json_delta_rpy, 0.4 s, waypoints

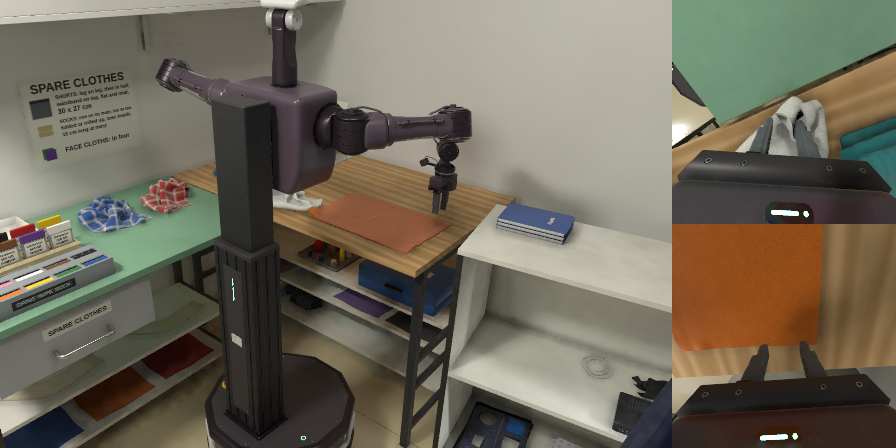R 555 -234 880, -6 0 -100, 100 1 -6, 44. L 253 404 851, 0 0 -100, 47 88 0, 31. Base. Camera -1022 -1108 1661, 69 58 -43, 66 -76 2

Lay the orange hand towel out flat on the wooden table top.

{"right": {"position": {"x": 0.0, "y": 0.1, "z": 0.0}}, "left": {"position": {"x": 5.7, "y": -6.4, "z": 46.5}, "rotation": {"roll": -0.2, "pitch": 0.3, "yaw": 0.0}, "grip": 0.36}, "base": {"forward": 0.2, "left": 0.0, "turn_left": -0.1}}
